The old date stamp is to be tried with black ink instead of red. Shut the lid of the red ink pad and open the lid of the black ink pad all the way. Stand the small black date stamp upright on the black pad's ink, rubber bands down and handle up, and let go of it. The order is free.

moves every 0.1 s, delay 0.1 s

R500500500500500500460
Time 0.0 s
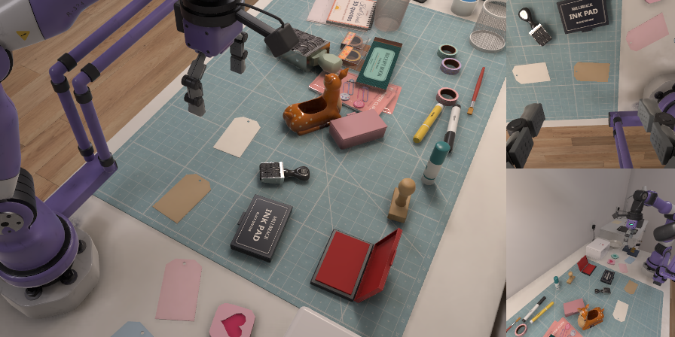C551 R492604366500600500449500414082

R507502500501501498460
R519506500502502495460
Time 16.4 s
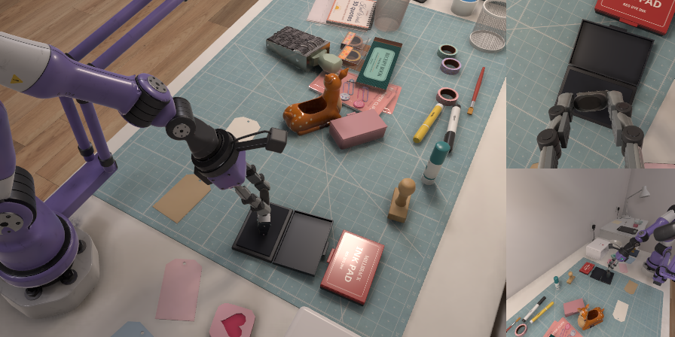C551 R507654360552585504499505400031

hold
hold
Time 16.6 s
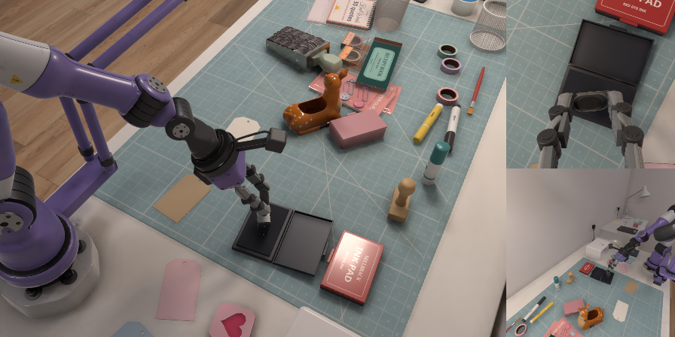C551 R506654360552585504499505400031

R500501500500500501523
hold
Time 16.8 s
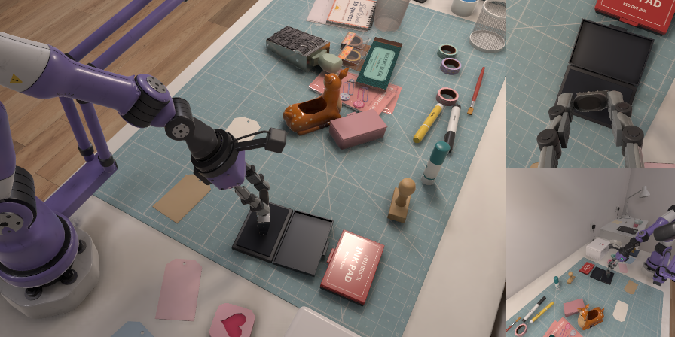C551 R506654360552585504499505400031

hold
hold
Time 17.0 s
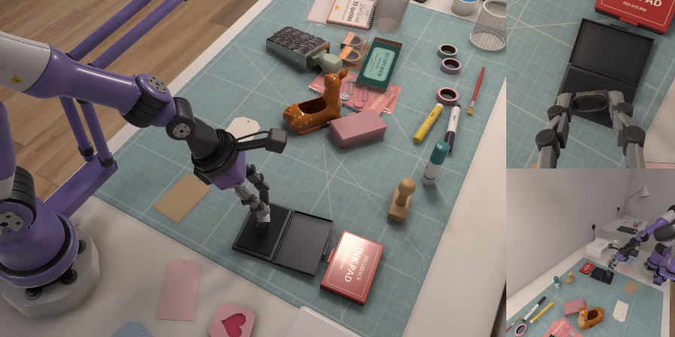C551 R506654360552586504499505400039

hold
hold
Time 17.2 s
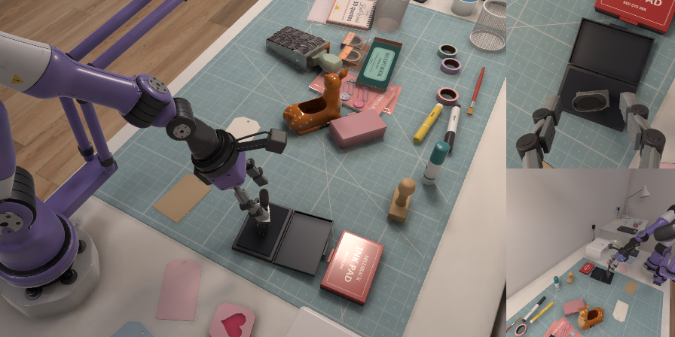C551 R506654360552586504499505400054

R499498500500500500528
R494490500
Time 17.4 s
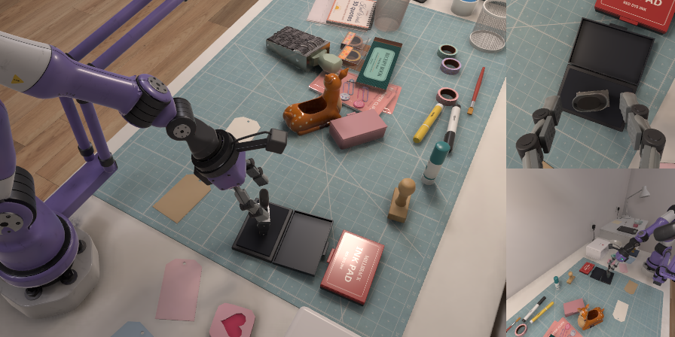C551 R506654360551586504499505400056

R489479500
R488468499
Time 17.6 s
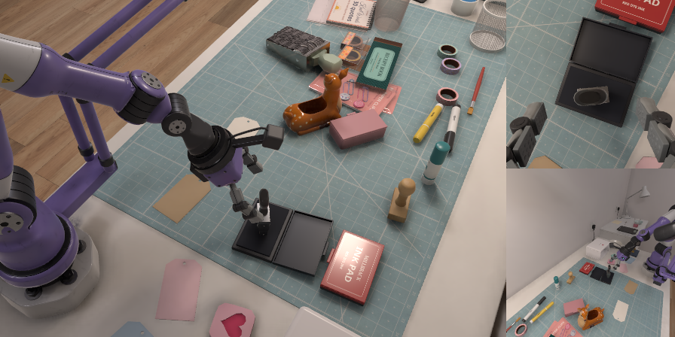C551 R504651360552586504499505400081

R488462499
R490465499
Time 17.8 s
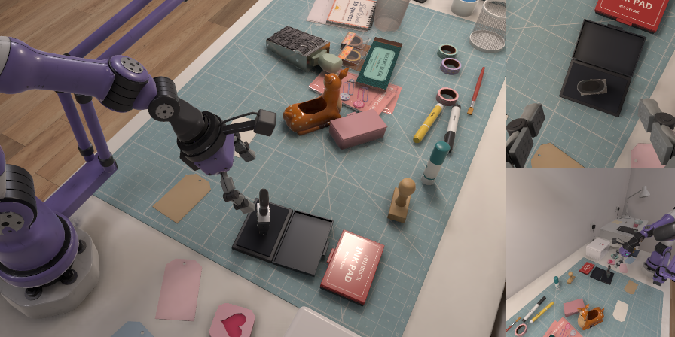C551 R502643360552585504499505400082

R494473499
R497486500
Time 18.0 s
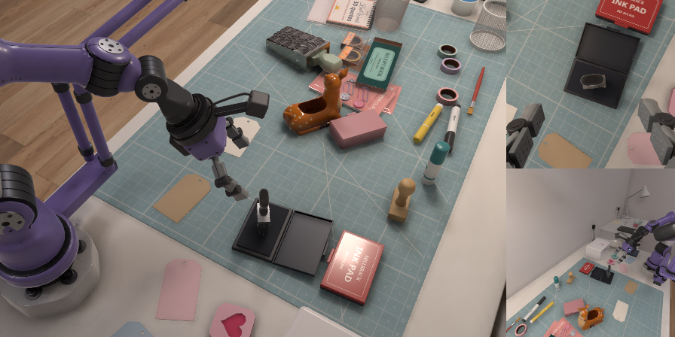C551 R500636360552585504499505400082

hold
R500499500
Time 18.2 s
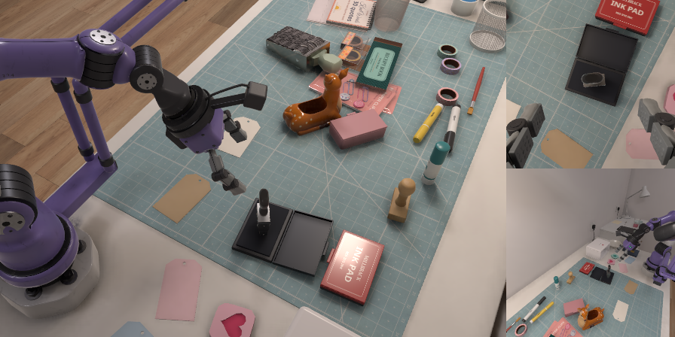C551 R499633360552586504499505400082

hold
hold
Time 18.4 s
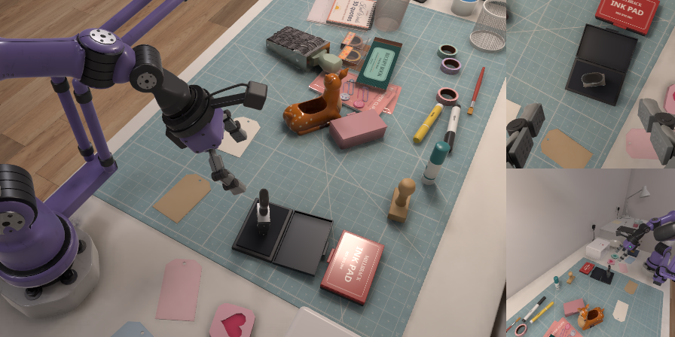C551 R499633360551586504499505400082

hold
hold
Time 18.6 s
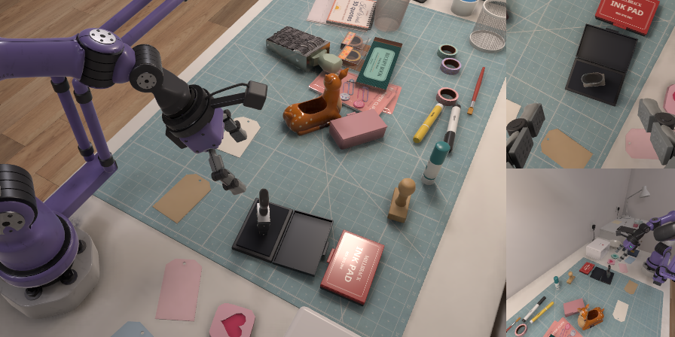C551 R499633360552586504499505400082

hold
hold
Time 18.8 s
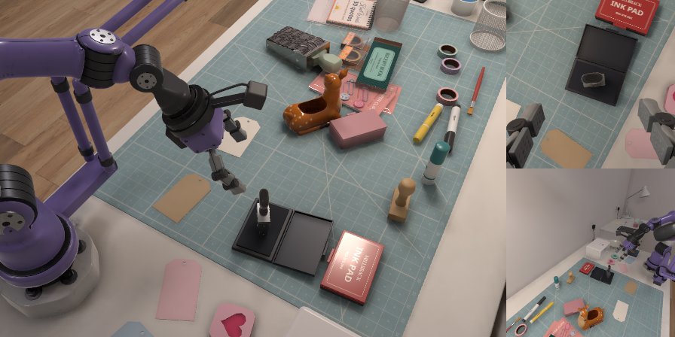C551 R499633360552586504499505400082

hold
hold
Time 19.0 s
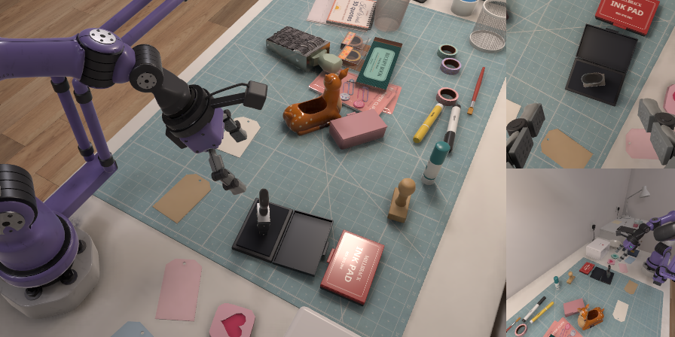C551 R499633360552586504499505400082

hold
hold
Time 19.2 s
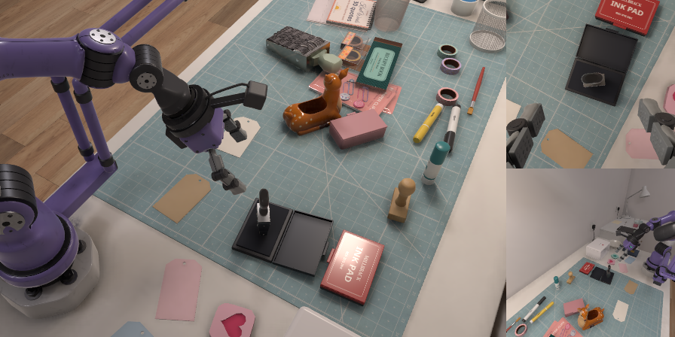C551 R499633360552586504499505400082

done
